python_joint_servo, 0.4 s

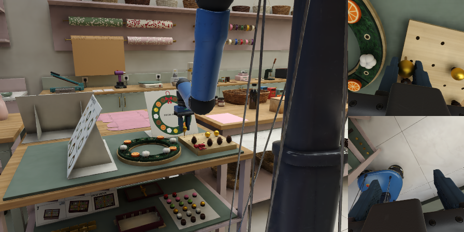R joints 23 29 84 0 -113 -23, 555 -414 210, 0 0 -100, 0 -100 0, 94. L joints 5 13 89 1 -101 15, 516 252 103, 1 -1 -100, 33 -94 1, 28. Torso joints 831. Base. Camera -683 404 466, 97 -8 -24, -9 -100 -1
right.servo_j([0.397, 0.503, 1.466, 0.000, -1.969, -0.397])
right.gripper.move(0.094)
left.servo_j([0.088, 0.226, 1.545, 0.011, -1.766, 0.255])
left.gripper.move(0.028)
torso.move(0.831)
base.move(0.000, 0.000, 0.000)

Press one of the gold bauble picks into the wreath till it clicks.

right.servo_j([0.397, 0.503, 1.465, 0.000, -1.969, -0.397])
left.servo_j([0.254, 0.253, 1.530, 0.004, -1.780, 0.078])
left.gripper.move(0.000)
